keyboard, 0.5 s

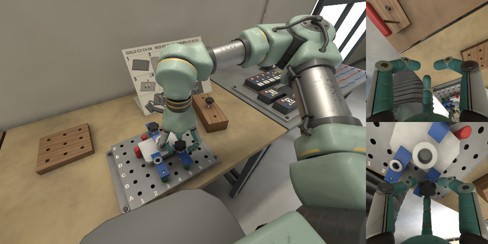R -8 362 285, 1 100 0, 82 -1 57, 49, tips 0 -33 146, 29 16 146, -28 16 146. L -513 255 53, 0 100 0, -54 0 84, 30, tips 0 23 133, 20 -12 132, -20 -12 132. Base. Head -22 43. Camera 469, 0 68 73, 100 0 0

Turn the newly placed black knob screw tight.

R> q57 x12 thumb 0 7 -1 index -9 -5 -2 middle 9 -4 -2
